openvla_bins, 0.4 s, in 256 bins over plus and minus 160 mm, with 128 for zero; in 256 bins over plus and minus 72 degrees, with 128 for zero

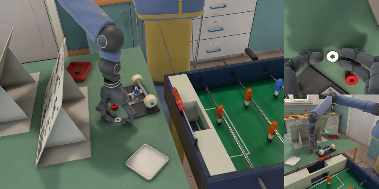R -96 103 1162, 6 77 63, -88 -26 40, 34, tips 0 -29 158, 15 28 160, -15 27 160. Base. Camera 1576, -6 -77 -64

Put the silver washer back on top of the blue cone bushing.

128 128 128 128 128 128 42 128 132 128 128 125 128 128 124 128 128 128 128
